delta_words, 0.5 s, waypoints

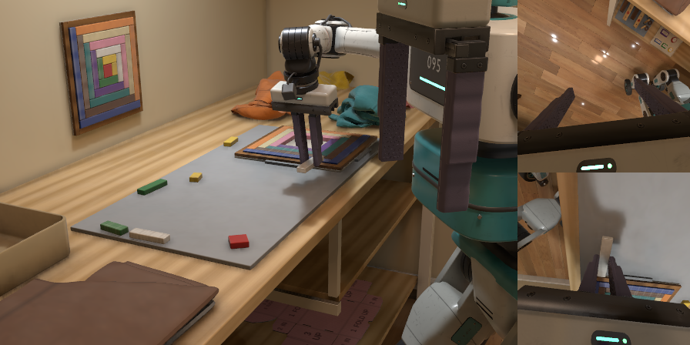R 102 444 1351, 12 97 19, -88 1 48, 20. L 144 206 585, 0 100 0, -19 0 98, 128. Base. Camera 507, -1 33 94, 100 2 0

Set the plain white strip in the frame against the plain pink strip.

R left 36 up 6 away 184 ccw 1 close 9 L right 0
